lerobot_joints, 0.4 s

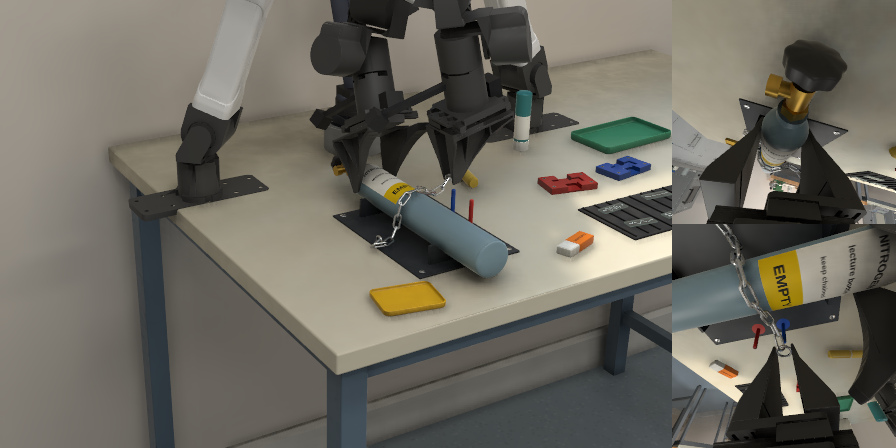R joints 46 19 93 58 81 -42, 315 -34 830, 1 24 -97, -100 2 0, 18. L joints 74 25 96 44 116 72, 215 -100 793, 50 -12 -86, 1 99 -13, 50. Camera 1472 -882 1403, -79 45 -41, 50 87 0
{"right_j1.pos": 46.5, "right_j2.pos": 19.1, "right_j3.pos": 92.7, "right_j4.pos": 57.7, "right_j5.pos": 80.9, "right_j6.pos": -41.6, "right_grip.pos": 25, "left_j1.pos": 73.9, "left_j2.pos": 24.8, "left_j3.pos": 95.5, "left_j4.pos": 43.5, "left_j5.pos": 116.3, "left_j6.pos": 71.7, "left_grip.pos": 67}

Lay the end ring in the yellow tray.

{"right_j1.pos": 40.9, "right_j2.pos": 16.0, "right_j3.pos": 83.2, "right_j4.pos": 69.2, "right_j5.pos": 82.3, "right_j6.pos": -34.2, "right_grip.pos": 18, "left_j1.pos": 73.9, "left_j2.pos": 24.8, "left_j3.pos": 95.5, "left_j4.pos": 43.5, "left_j5.pos": 116.3, "left_j6.pos": 71.7, "left_grip.pos": 63}
